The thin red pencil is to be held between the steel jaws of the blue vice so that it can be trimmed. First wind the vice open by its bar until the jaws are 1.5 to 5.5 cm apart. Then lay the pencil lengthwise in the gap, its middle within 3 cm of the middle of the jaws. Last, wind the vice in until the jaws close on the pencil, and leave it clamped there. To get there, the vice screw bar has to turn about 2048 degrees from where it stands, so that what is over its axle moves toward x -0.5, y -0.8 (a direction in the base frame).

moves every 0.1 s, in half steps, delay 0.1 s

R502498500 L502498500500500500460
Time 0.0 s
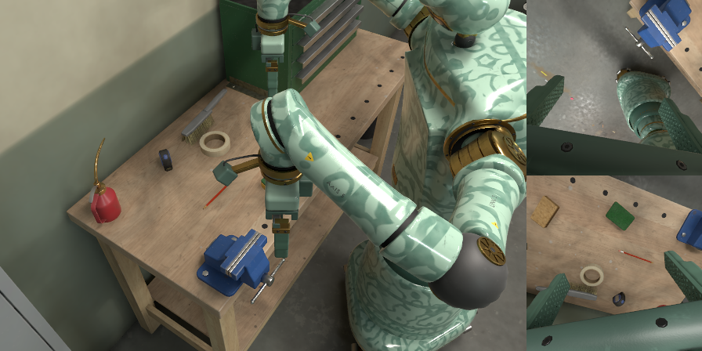C547 R506659470500600499497499400110e538613535 L508653364500600501503499600110e563624324

L502504502502500502460
L503512505505498505460
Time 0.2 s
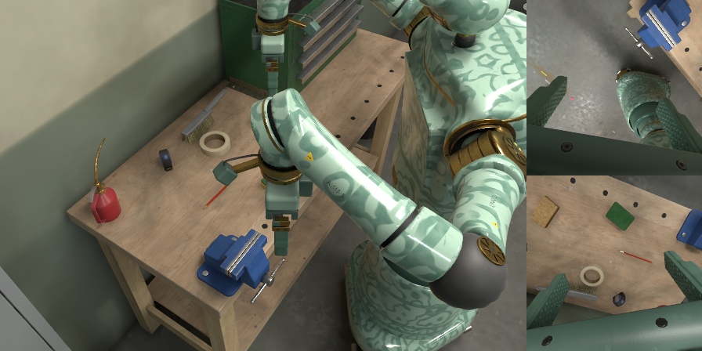C547 R506659470500600499497499400110e538613535 L508653364499600501503499600088e563624324

R500500500 L505526507512496510460
L506540509521494518460
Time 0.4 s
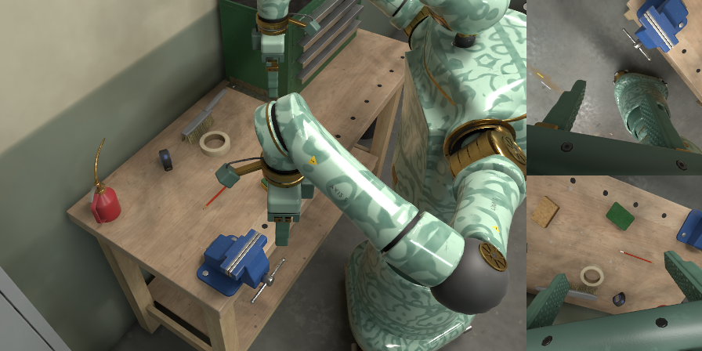C547 R506659470500600499497499400110e538612535 L508655365497600504502496600048e564625323

L510554512524492523466
L512562514526490525500
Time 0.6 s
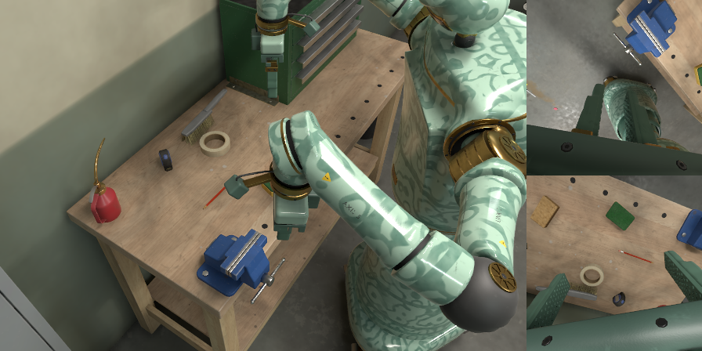C547 R506659470500600499497499400110e538613535 L509661366489599512500488599008e568631319

L511564516528492526500
L511564516528492526500
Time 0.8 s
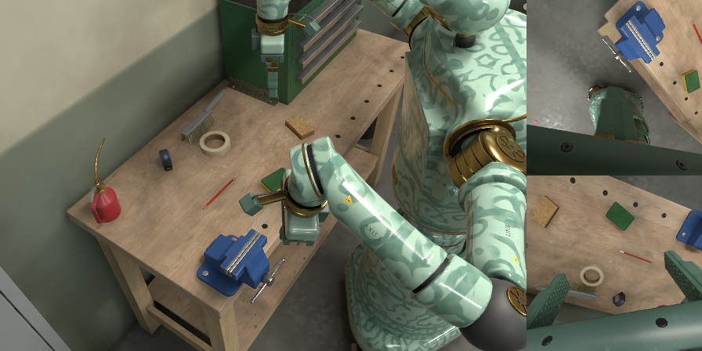C547 R506659470500600499497499400110e538613535 L510668368479596521498478598000e574637315

L512564514528492524500
L512562514528492524500
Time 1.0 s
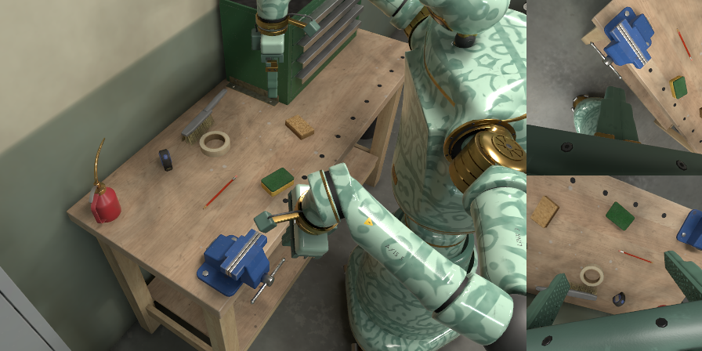C547 R506659470500600499497499400110e538613535 L511675370470590530497468595000e583643313

L513562517528490526500
L513562517528490526500
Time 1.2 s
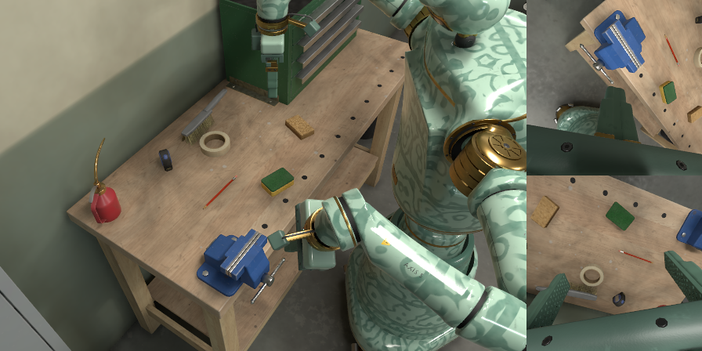C547 R506659470500600499497499400110e538613535 L512680371463586536498460592000e592646311

L512562514528492526500
L512562514528492526500e560520503
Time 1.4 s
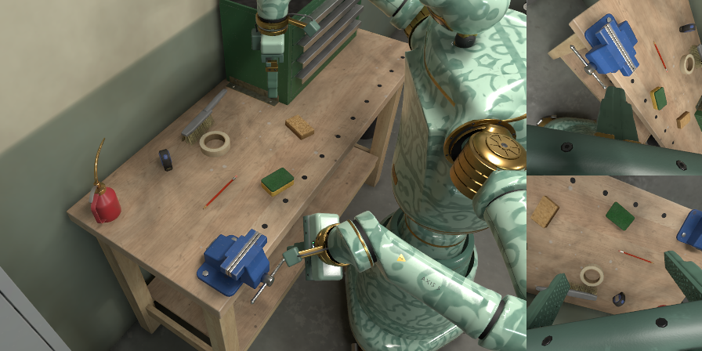C547 R506659470500600499497499400110e538613535 L513689373451575545499449586000e600649311

L509562516528492526500e546518504
Re500502502 L507562516528492524500e530514504
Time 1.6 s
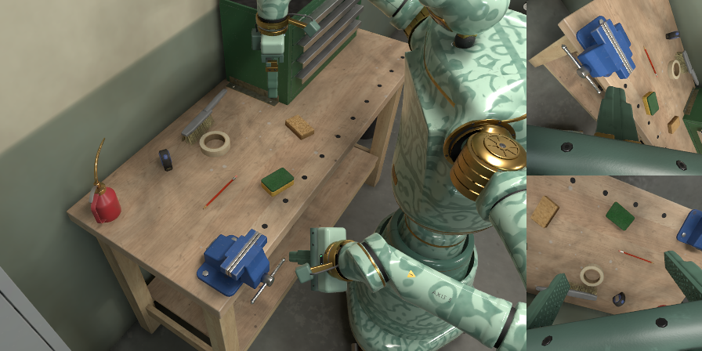C547 R506659470500600499497499400110e538613535 L514696374443565550502440580000e607651311

L507562516528490524500
L505562517528490526500
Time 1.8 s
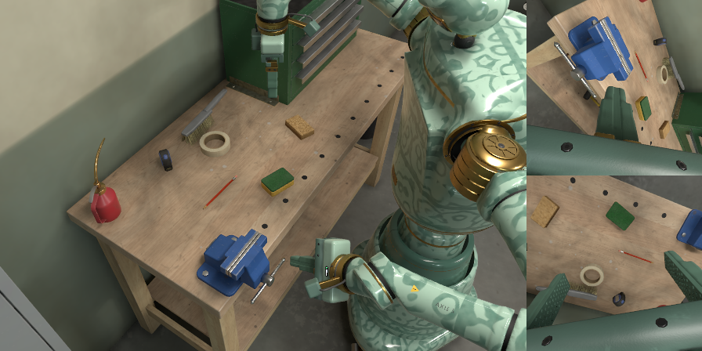C547 R506659470500600499497499400110e538613535 L515702376436554555505432573000e610652311

L501562518528492526500e446498494
L495558515526492523500e414494494
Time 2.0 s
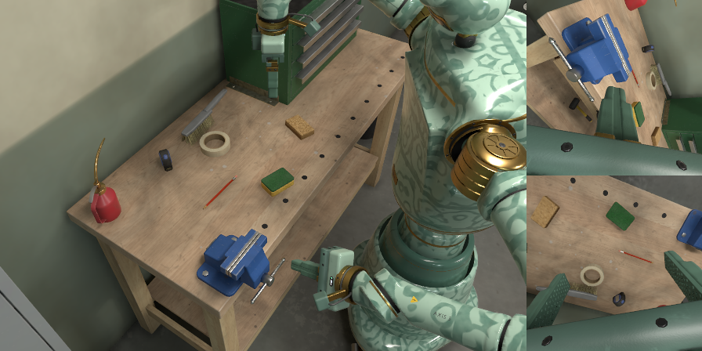C547 R506659470500600499497499400110e538613535 L515709378429541557510426566000e609653311

L489548514526490523500e400508502
L487536514528490526500e400526510
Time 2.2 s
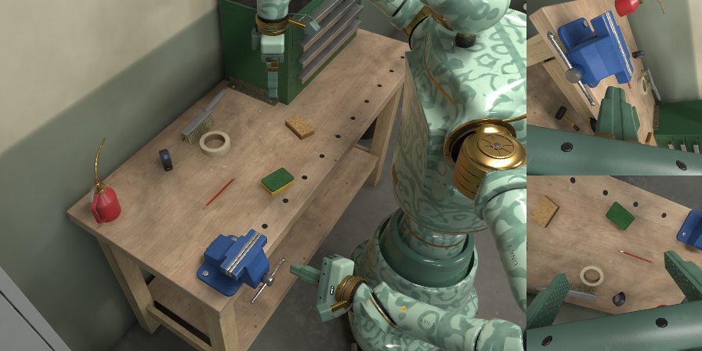C547 R506659470500600499497499400110e538613535 L514716380425529559515421559000e600652311

L485526514526490523500e414540516
L484516511525490521500e436546519
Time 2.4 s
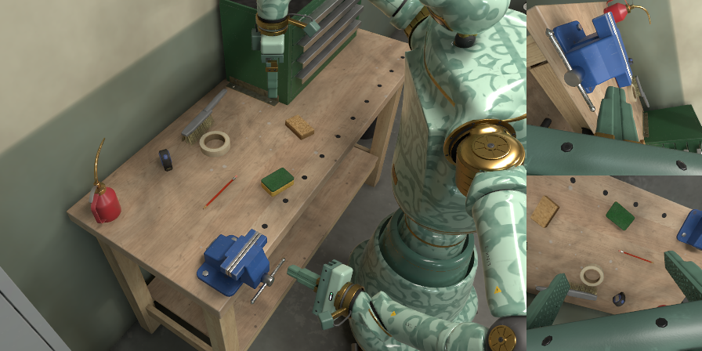C547 R506659470500600499497499400110e538613535 L513720382421516559521417551000e589655312

L486508508519492516500e456538516
L491504504512496510500e478526510
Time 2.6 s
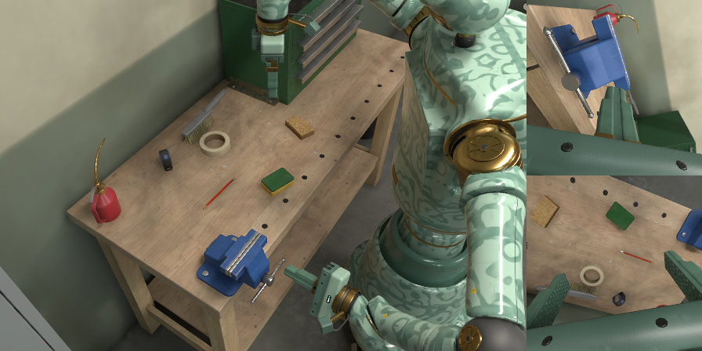C547 R506659470500600499497499400110e538613535 L511721383418505557526414545000e581660314

L495502503505498505500
hold
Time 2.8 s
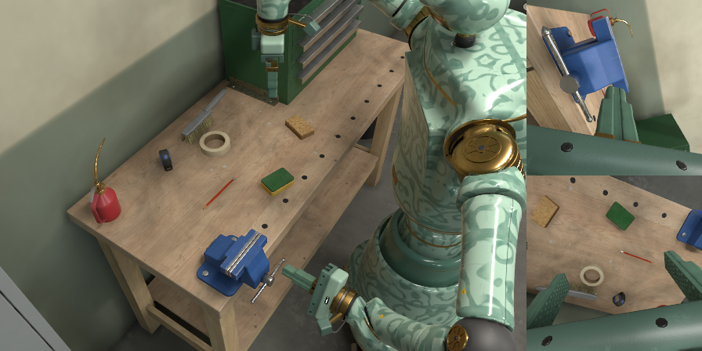C547 R506659470500600499497499400110e538613535 L510722383417500556528414542000e579663315

hold
L498498500
L487502506
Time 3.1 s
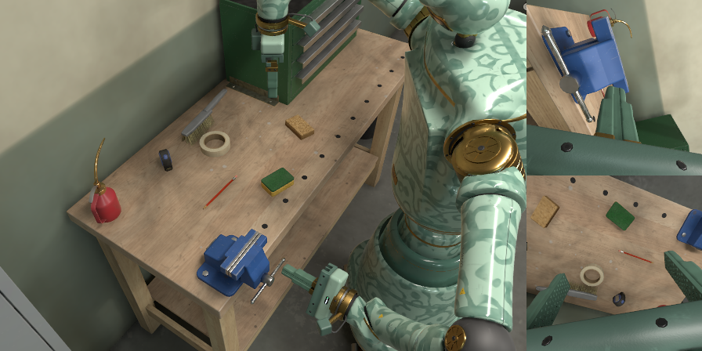C547 R506659470500600499497499400110e538613535 L510722383417500556528414542000e578664315

L477506516
L475508526
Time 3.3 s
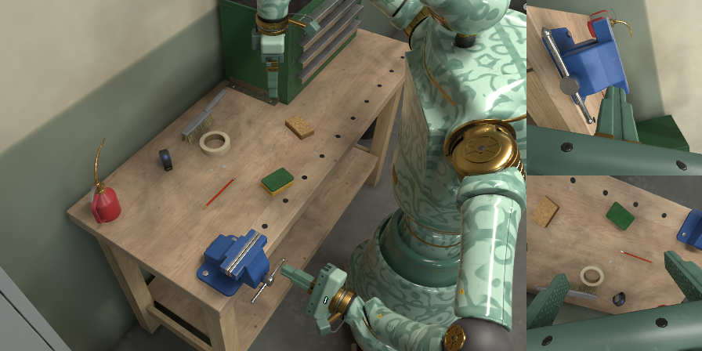C547 R506659470500600499497499400110e538613535 L509722384417500556528414542000e577664316

L480508533
L489512535
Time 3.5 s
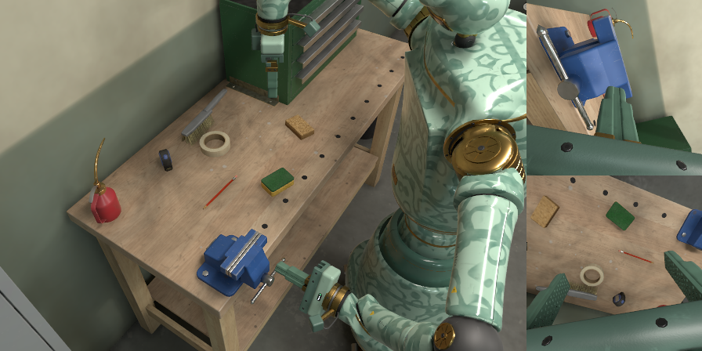C547 R506659470500600499497499400110e538613535 L506723387417500556528413542000e574666317

L498520534
L506530532
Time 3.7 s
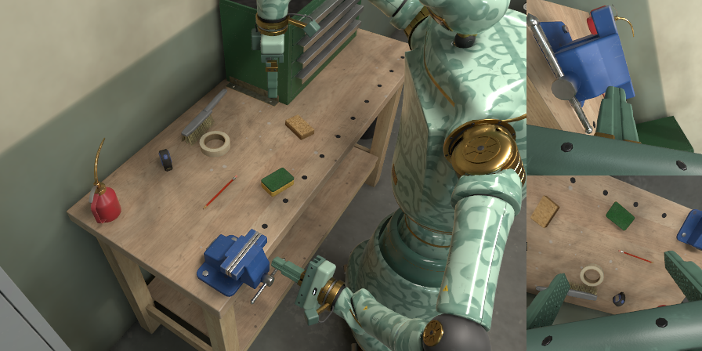C547 R506659470500600499497499400110e538613535 L504724391417500556528413542000e571668319

L511540527
L510552514
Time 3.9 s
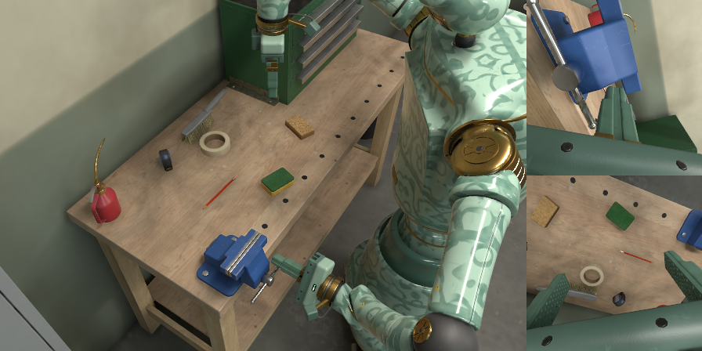C547 R506659470500600499497499400110e538613535 L505728394417500556528414542000e569672321

L504562503
L494572487e478538531
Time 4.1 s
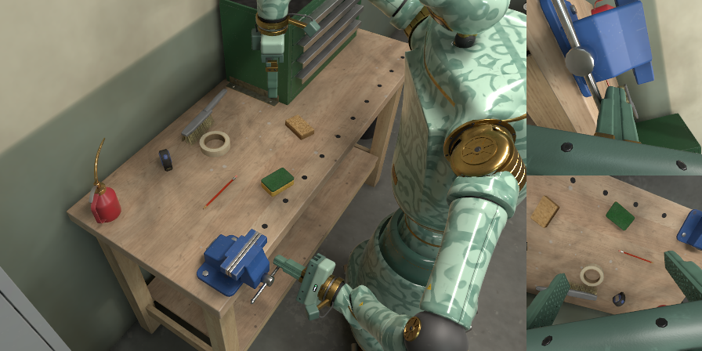C547 R506659470500600499497499400110e538613535 L506733396417499556528414541000e567676323

L485570471e478532529
L470554452
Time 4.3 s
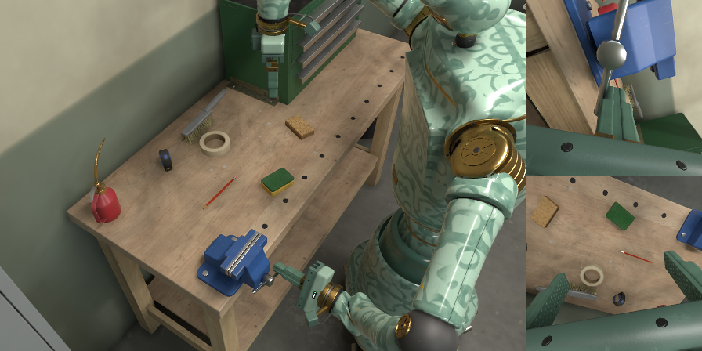C547 R506659470500600499497499400110e538613535 L505740395417499556529414541000e565680327

L461536436
L456506431
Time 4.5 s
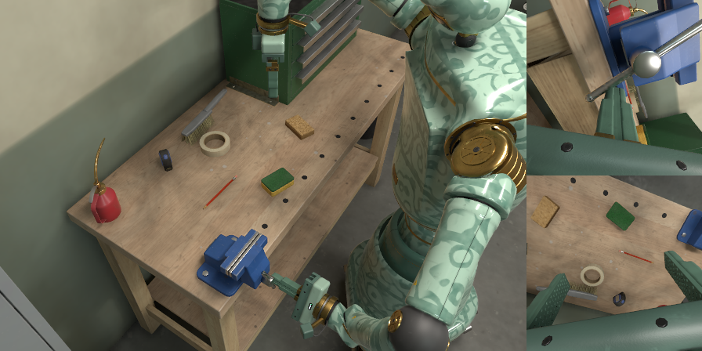C547 R506659470500600499497499400110e538613535 L502746390417499556529414541000e563682329

L459478433
L464452442e518460469
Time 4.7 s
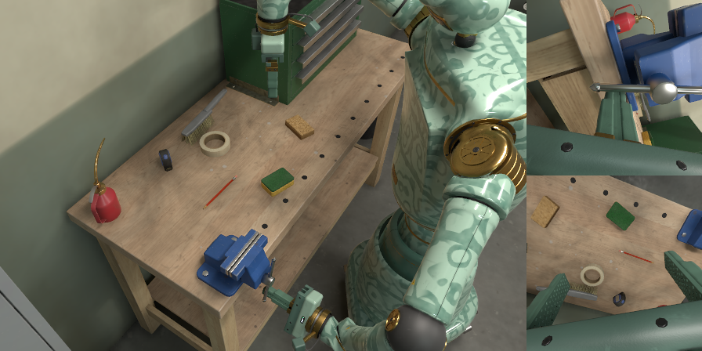C547 R506659470500600499497499400110e538613535 L498747384418499557529414541000e563681329

L472432454
L485418473
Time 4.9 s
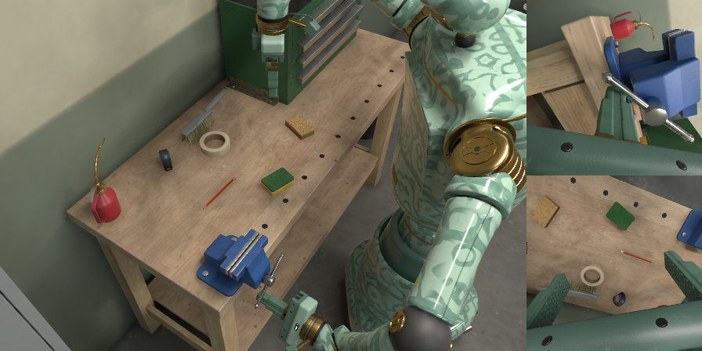C547 R506659470500600499497499400110e538613535 L495743379418500557529414541000e564678326

R502498500 L500414500
L518424526
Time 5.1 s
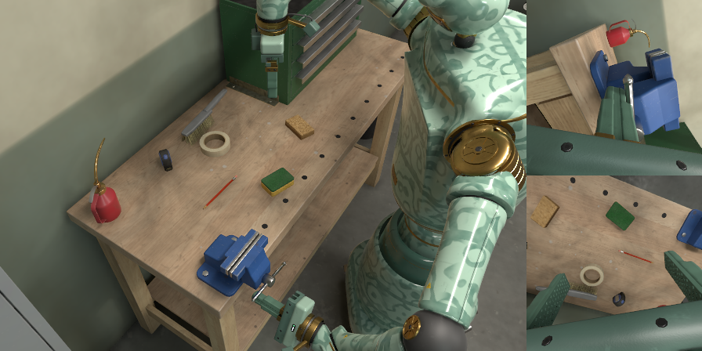C547 R506659470500600499497499400110e538613535 L493737376418501557528414542000e567672322

L530434544
R502498500 L540454560
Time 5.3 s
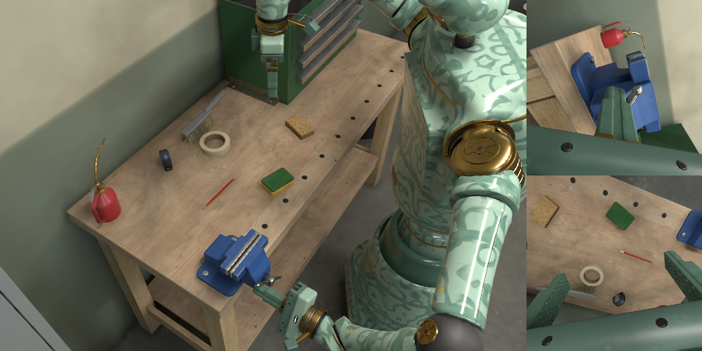C547 R506659470500600499497499400110e538613535 L495728378417502556527414543000e571668319

L548486568504500503500
L547516566
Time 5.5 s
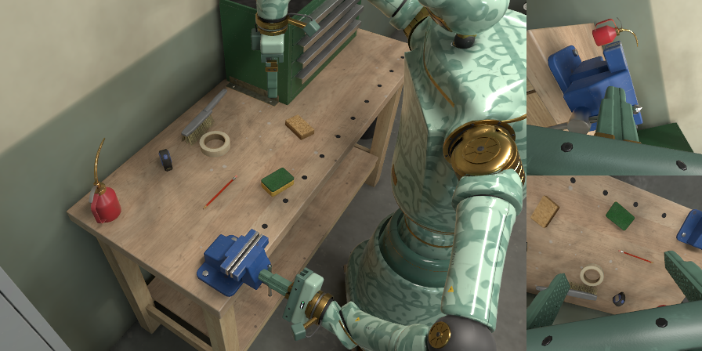C547 R506659470500600499497499400110e538613535 L498724383417501555527414543000e573666317

L540540556e473542525
L531562542e467550533
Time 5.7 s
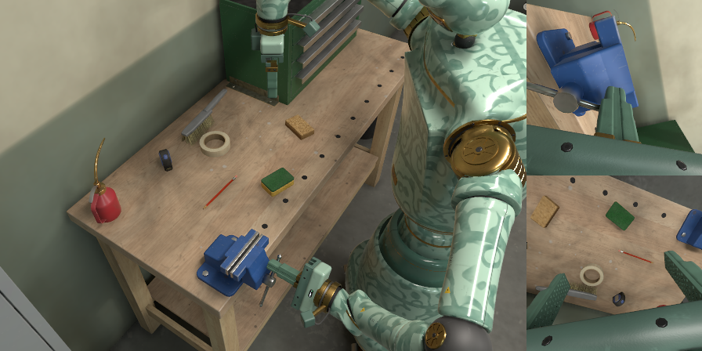C547 R506659470500600499497499400110e538613535 L502724388416500555527413542000e572669319

R504500503 L521576528e471554535
L504580501
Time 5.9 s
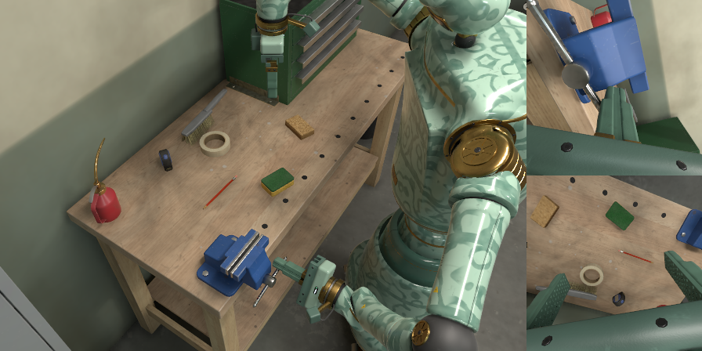C547 R506659470500600499497499400110e538613535 L506731393416499554528414542000e569674322

L488574475
L474558452
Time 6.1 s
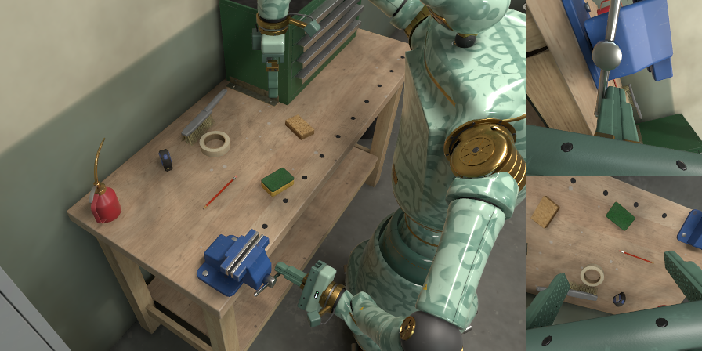C547 R506659470500600499497499400110e538613535 L506739394416499555528414541000e566680326

L465544439
L458512431
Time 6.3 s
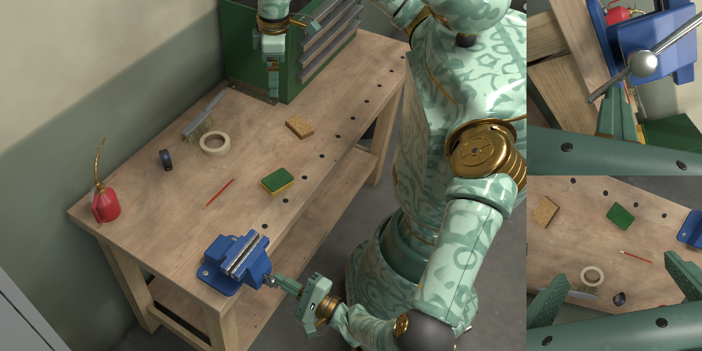C547 R506659470500600499497499400110e538613535 L504744391417499555529414541000e565683328

L458482431
R502498500 L464454440e502454476
